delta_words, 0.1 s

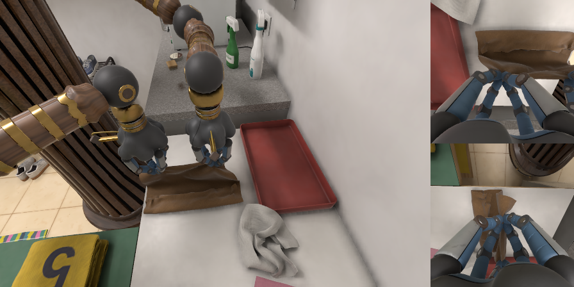R -207 487 358, 0 100 2, 62 -2 79, 3, tips 0 -10 180, 13 1 181, 1 13 180, -10 0 180. L -32 483 379, 0 100 -1, -62 -1 -79, 2, tips 0 10 180, 14 -1 180, 0 -12 180, -14 -1 180. Base. Camera 1419, -4 74 68, 100 5 0

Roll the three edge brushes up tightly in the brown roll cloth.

R right 1 up 4 near 16 tipaway 2 close 3t500523485i466499476m498467477r531500477 L right 2 up 6 near 18 tipnear 1 cw 1 close 2t500476485i466501477m500533477r533501478 B500500500
